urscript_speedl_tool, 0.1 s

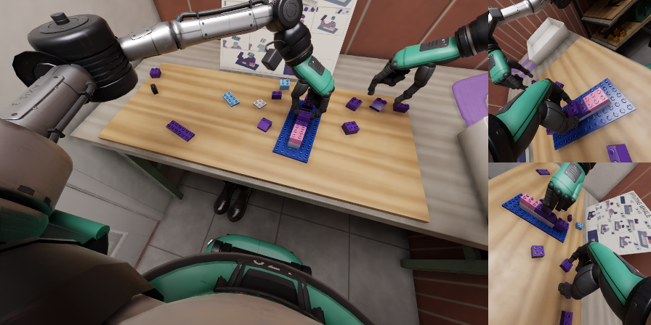R 360 324 376, 1 100 1, -86 0 50, 32, tips 15 14 124, 15 79 125, 6 43 74, -10 40 66, -22 39 59. L 150 343 339, -2 100 0, -91 -1 41, 17, tips 15 -24 124, 15 -68 125, 6 -45 63, -10 -43 56, -22 -42 51. Base. Camera 420, -4 87 49, 100 4 0

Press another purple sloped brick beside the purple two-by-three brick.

speedl(in_tool([-0.048, 0.116, 0.044, -0.01, -0.01, 0.61]), a=5) # right
rq_move(172) # right
set_thumb([0.000, 0.000, 0.000]) # right
set_index([0.000, 0.000, 0.000]) # right
set_middle([0.000, 0.000, 0.000]) # right
set_ring([0.000, 0.000, 0.000]) # right
set_little([0.000, 0.000, 0.000]) # right
speedl(in_tool([-0.001, -0.002, -0.013, 0.00, 0.00, 0.00]), a=5) # left
rq_move(206) # left
set_thumb([0.000, 0.017, 0.001]) # left
set_index([-0.001, -0.015, 0.002]) # left
set_middle([0.000, 0.000, 0.000]) # left
set_ring([0.000, 0.000, 0.000]) # left
set_little([0.000, 0.000, 0.000]) # left
set_base([0.000, 0.000, 0.00])
